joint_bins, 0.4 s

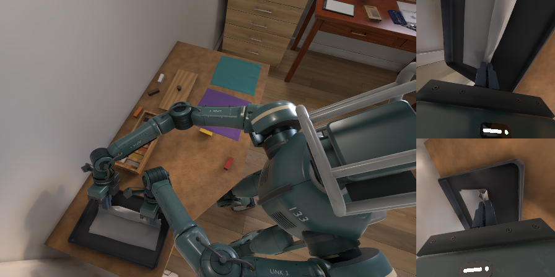R joints 77 28 -76 54 -84 64 -130, 665 -153 32, 27 47 -84, -42 -73 -54, 3. L joints 98 -17 -114 58 -92 93 -137, 504 -55 37, 25 44 -86, -44 -75 -50, 2. Torso joints 294. Base. Camera 370 64 808, -16 -45 -88, -97 26 5

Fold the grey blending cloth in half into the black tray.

128 128 128 127 128 128 127 1 128 127 128 127 128 128 128 0 128 128 128 128
